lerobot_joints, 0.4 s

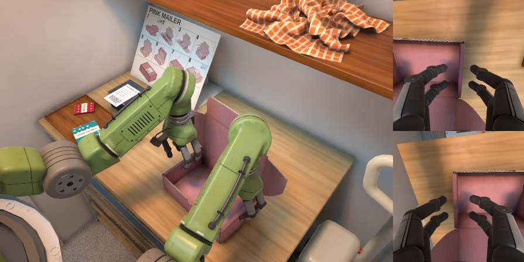R joints -9 -4 52 67 114 155 37, 507 -129 911, 0 0 -100, 6 100 0, 43, tips 18 -30 146, 18 29 147, -18 29 146, -18 -29 146. L joints -14 6 41 70 112 157 32, 523 87 912, 0 0 -100, 6 100 0, 43, tips 18 29 147, 18 -29 147, -18 -29 146, -18 29 147. Torso joints 731. Base. Camera 146 -325 1580, 51 48 -71, 68 -73 0
{"right_j1.pos": -9.4, "right_j2.pos": -3.7, "right_j3.pos": 52.2, "right_j4.pos": 67.0, "right_j5.pos": 113.8, "right_j6.pos": 154.7, "right_j7.pos": 37.1, "right_grip.pos": 34, "right_thumb_x.pos": 18.2, "right_thumb_y.pos": -29.5, "right_thumb_z.pos": 146.3, "right_index_x.pos": 18.4, "right_index_y.pos": 29.3, "right_index_z.pos": 146.7, "right_middle_x.pos": -18.4, "right_middle_y.pos": 28.9, "right_middle_z.pos": 146.5, "right_ring_x.pos": -18.4, "right_ring_y.pos": -29.5, "right_ring_z.pos": 146.3, "left_j1.pos": -14.1, "left_j2.pos": 5.8, "left_j3.pos": 41.0, "left_j4.pos": 69.7, "left_j5.pos": 112.1, "left_j6.pos": 157.2, "left_j7.pos": 32.4, "left_grip.pos": 34, "left_thumb_x.pos": 18.3, "left_thumb_y.pos": 29.3, "left_thumb_z.pos": 146.6, "left_index_x.pos": 18.4, "left_index_y.pos": -29.5, "left_index_z.pos": 146.6, "left_middle_x.pos": -18.4, "left_middle_y.pos": -28.5, "left_middle_z.pos": 146.1, "left_ring_x.pos": -18.4, "left_ring_y.pos": 29.1, "left_ring_z.pos": 146.9, "t1.pos": 730.7, "forward.pos": 0.0, "left.pos": 0.0, "turn_left.pos": 0.0}

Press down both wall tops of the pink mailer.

{"right_j1.pos": -9.3, "right_j2.pos": -4.9, "right_j3.pos": 52.5, "right_j4.pos": 67.8, "right_j5.pos": 113.7, "right_j6.pos": 155.4, "right_j7.pos": 37.6, "right_grip.pos": 27, "right_thumb_x.pos": 18.2, "right_thumb_y.pos": -25.3, "right_thumb_z.pos": 146.3, "right_index_x.pos": 18.4, "right_index_y.pos": 24.0, "right_index_z.pos": 146.7, "right_middle_x.pos": -18.4, "right_middle_y.pos": 23.9, "right_middle_z.pos": 146.5, "right_ring_x.pos": -18.4, "right_ring_y.pos": -25.3, "right_ring_z.pos": 146.3, "left_j1.pos": -14.4, "left_j2.pos": 4.8, "left_j3.pos": 41.6, "left_j4.pos": 69.7, "left_j5.pos": 111.7, "left_j6.pos": 157.3, "left_j7.pos": 31.4, "left_grip.pos": 26, "left_thumb_x.pos": 18.3, "left_thumb_y.pos": 24.0, "left_thumb_z.pos": 146.6, "left_index_x.pos": 18.4, "left_index_y.pos": -24.2, "left_index_z.pos": 146.6, "left_middle_x.pos": -18.4, "left_middle_y.pos": -24.6, "left_middle_z.pos": 147.1, "left_ring_x.pos": -18.4, "left_ring_y.pos": 23.1, "left_ring_z.pos": 146.9, "t1.pos": 730.6, "forward.pos": 0.0, "left.pos": 0.1, "turn_left.pos": 0.0}
